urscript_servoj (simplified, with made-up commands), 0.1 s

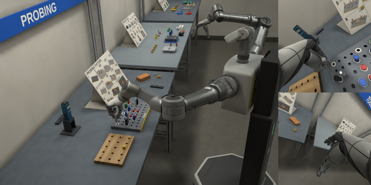R joints 9 110 18 122 99 -72 41, 509 -443 297, 0 0 -100, 100 0 0, 104, tips 9 -10 133, 25 112 135, 7 113 135, -11 113 131. L joints 45 97 -52 117 60 -59 68, 596 531 81, 0 1 -100, -93 -37 0, 4, tips 16 -36 134, 18 -63 135, 7 -48 69, -11 -46 60. Torso joints 584. Base. Camera -357 1549 1000, 53 -70 -48, -81 -58 -5
right: servoj([0.1579, 1.9266, 0.3200, 2.1265, 1.7196, -1.2566, 0.7153])
right: rq_move(0)
right: set_thumb([0.009, -0.010, 0.133])
right: set_index([0.025, 0.112, 0.135])
right: set_middle([0.007, 0.113, 0.135])
right: set_ring([-0.011, 0.113, 0.131])
left: servoj([0.7782, 1.7007, -0.9133, 2.0366, 1.0458, -1.0258, 1.1831])
left: rq_move(246)
left: set_thumb([0.016, -0.036, 0.134])
left: set_index([0.018, -0.063, 0.135])
left: set_middle([0.007, -0.048, 0.069])
left: set_ring([-0.011, -0.046, 0.060])
set_torso([0.584])
set_base([0.000, 0.000, 0.0000])

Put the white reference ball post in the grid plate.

right: servoj([0.1601, 1.9228, 0.3218, 2.1269, 1.7186, -1.2611, 0.7156])
left: servoj([0.7610, 1.6793, -0.9225, 2.0414, 1.0061, -1.0211, 1.2126])
left: rq_move(255)
left: set_thumb([0.017, -0.046, 0.131])
left: set_index([0.019, -0.052, 0.131])
left: set_ring([-0.011, -0.045, 0.061])
set_base([0.000, 0.000, -0.0001])
